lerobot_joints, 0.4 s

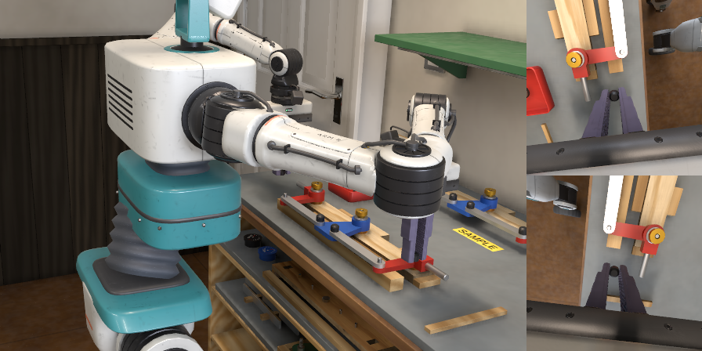R joints 84 70 -80 121 90 -95 -41, 378 -307 107, 0 0 -100, 100 3 0, 17. L joints 119 50 -120 122 101 -74 -24, 378 212 107, 0 0 -100, -100 -1 0, 17. Torso joints 376. Base. Camera -373 -1205 623, 42 85 -32, 90 -43 3
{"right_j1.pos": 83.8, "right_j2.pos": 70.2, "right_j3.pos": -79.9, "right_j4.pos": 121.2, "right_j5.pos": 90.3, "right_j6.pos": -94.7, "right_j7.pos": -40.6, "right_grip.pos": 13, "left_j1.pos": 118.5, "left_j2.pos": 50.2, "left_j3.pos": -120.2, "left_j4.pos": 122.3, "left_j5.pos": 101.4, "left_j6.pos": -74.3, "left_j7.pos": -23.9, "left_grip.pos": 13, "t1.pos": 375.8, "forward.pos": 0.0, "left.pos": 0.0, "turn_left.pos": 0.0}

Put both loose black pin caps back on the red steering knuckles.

{"right_j1.pos": 85.8, "right_j2.pos": 60.9, "right_j3.pos": -79.3, "right_j4.pos": 126.3, "right_j5.pos": 92.5, "right_j6.pos": -97.1, "right_j7.pos": -25.0, "right_grip.pos": 0, "left_j1.pos": 118.3, "left_j2.pos": 39.3, "left_j3.pos": -115.7, "left_j4.pos": 123.3, "left_j5.pos": 105.0, "left_j6.pos": -73.0, "left_j7.pos": -12.8, "left_grip.pos": 0, "t1.pos": 376.6, "forward.pos": 0.0, "left.pos": 0.0, "turn_left.pos": 0.0}
